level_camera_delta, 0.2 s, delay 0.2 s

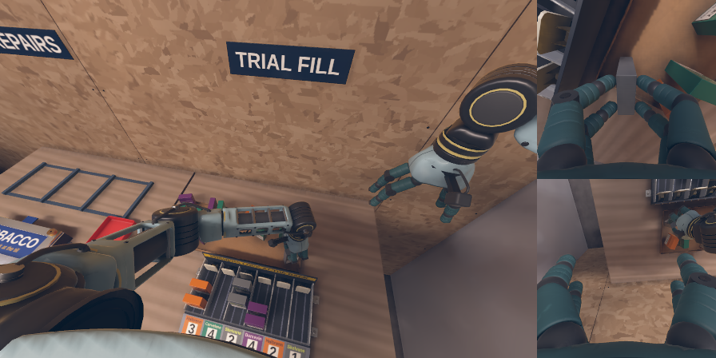R 287 343 237, 0 100 0, -95 0 30, 112, tips 19 -66 131, 19 66 131, -19 66 131, -19 -66 131. L 86 694 277, -1 100 0, -29 0 96, 22, tips 19 19 131, 19 -19 131, -19 -19 131, -19 19 131. Base. Head 17 49. Camera 785, 0 75 66, 100 0 0

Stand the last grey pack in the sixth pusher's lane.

R500500500 L500485500500500500481t500492498i500512496m500512496r500487496 B500500500
